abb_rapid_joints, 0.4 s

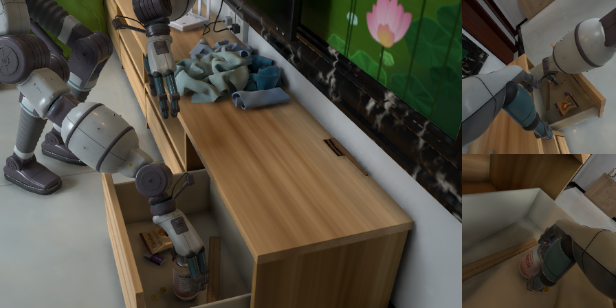R joints 56 13 -15 47 -16 -34 56, 772 -348 141, 1 0 -100, 87 -50 1, 96, tips 21 -2 153, 30 115 155, 5 115 155. L joints 70 28 -72 115 16 -66 37, 554 -103 459, 0 1 -100, -75 66 0, 108, tips 21 6 153, 30 -122 155, 5 -123 155. Torso joints 228. Camera 1274 -1204 1129, -35 77 -54, 90 44 3
T_ROB_R: MoveAbsJ [56.2,13.0,-15.1,46.9,-16.1,-34.3,56.3], vmax, fine, tool0;
T_ROB_R: g_MoveTo 96.0;
T_ROB_R: Set_thumb [21.5,-1.8,153.0];
T_ROB_R: Set_index [30.0,114.6,154.7];
T_ROB_R: Set_middle [5.3,114.5,154.7];
T_ROB_L: MoveAbsJ [69.5,28.3,-72.4,114.7,16.1,-65.8,37.4], vmax, fine, tool0;
T_ROB_L: g_MoveTo 108.5;
T_ROB_L: Set_thumb [21.0,6.3,153.3];
T_ROB_L: Set_index [29.9,-122.4,154.7];
T_ROB_L: Set_middle [5.4,-122.7,154.7];
Set_torso [227.8];

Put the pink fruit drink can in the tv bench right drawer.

T_ROB_R: MoveAbsJ [55.1,13.6,-15.0,50.4,-14.8,-36.4,55.1], vmax, fine, tool0;
T_ROB_R: g_MoveTo 96.4;
T_ROB_R: Set_thumb [21.5,-0.8,153.0];
T_ROB_R: Set_index [30.0,115.5,154.7];
T_ROB_R: Set_middle [5.4,115.7,154.6];
T_ROB_L: g_MoveTo 108.9;
T_ROB_L: Set_thumb [21.0,6.4,153.3];
T_ROB_L: Set_index [29.8,-122.4,154.7];
T_ROB_L: Set_middle [5.4,-122.5,154.7];
